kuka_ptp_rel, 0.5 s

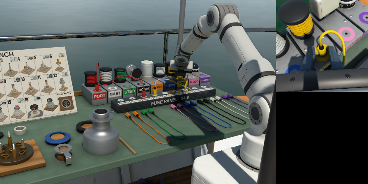R joints 12 51 78 -67 18 -97, 826 -229 937, 60 -42 -68, -57 -82 0, 28. Torso joints 497. Camera -517 771 1429, 82 -46 -34, -48 -88 3

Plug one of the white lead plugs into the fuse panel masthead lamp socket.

PTP_REL {A1 -1.16, A2 -9.75, A3 10.61, A4 -1.26, A5 -0.07, A6 1.38}
